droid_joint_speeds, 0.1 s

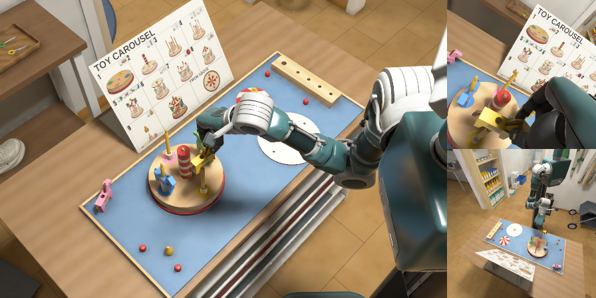R joints -3 11 10 134 -9 -101 41, 410 -296 241, 8 7 -99, 65 -76 0, 3, tips 15 34 124, 16 59 125, 7 45 62, -10 42 56, -22 42 51. Torso joints 891. Base. Camera 392 365 1193, -1 -56 -83, -100 2 1

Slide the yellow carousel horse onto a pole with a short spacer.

[-0.17, 0.04, -0.05, -0.11, 0.02, 0.26, 0.17, 1.00, 0.000, 0.000, 0.000, 0.000, 0.000, 0.000, 0.000, 0.000, 0.000, 0.000, 0.000, 0.000, 0.000, 0.000, 0.000, 0.003, 0.000, 0.000, 0.00]
